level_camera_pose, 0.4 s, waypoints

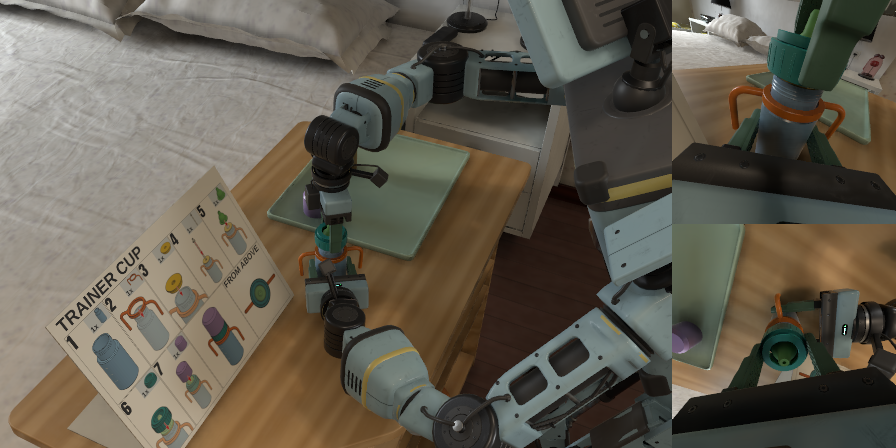R -5 865 1003, -1 100 1, 23 1 -97, 57. L -7 948 1010, -12 18 98, 99 0 12, 59. Base. Camera 996, 0 64 77, 100 0 0
R499716501499600501523501403057 L498737502488518598599500512059 B500500500

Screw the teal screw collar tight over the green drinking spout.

R498717500499600501523501403047 L498737502488519598599500512049
